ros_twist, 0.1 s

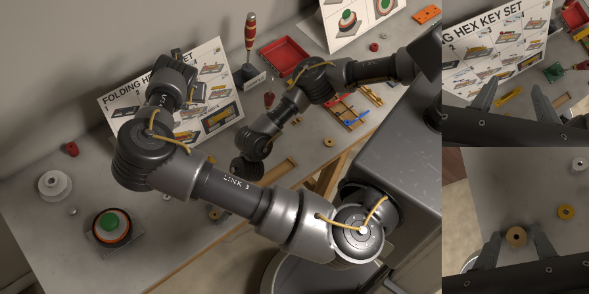R 424 195 17, 17 47 -87, 94 -34 0, 49. L 609 80 322, 26 -40 -88, -84 -54 0, 55. Camera 56 629 1359, 32 -40 -86, -78 -63 0

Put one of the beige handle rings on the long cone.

right_twist: {linear: {x: 0.000, y: 0.000, z: 0.000}, angular: {x: 0.00, y: 0.00, z: 0.00}}
right_gripper: {position: 0.009}
left_twist: {linear: {x: 0.000, y: 0.000, z: 0.000}, angular: {x: 0.00, y: 0.00, z: 0.00}}
left_gripper: {position: 0.055}
